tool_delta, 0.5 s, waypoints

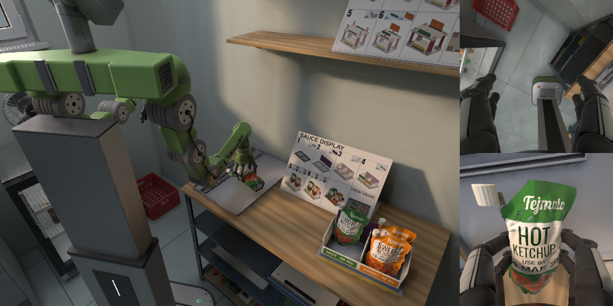R 37 866 1119, 5 100 -5, 74 -1 67, 46, tips 18 -33 147, 18 29 147, -18 28 148, -18 -32 148. L -430 656 1372, 0 100 0, 97 0 -23, 126, tips 18 74 147, 18 -74 147, -18 -74 147, -18 74 147. Base. Camera 931, -3 54 84, 100 5 0

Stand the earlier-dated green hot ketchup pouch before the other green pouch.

R500513476497482457485t500505499i500493499m500492498r500509498 L500499500500500500500 B500500500
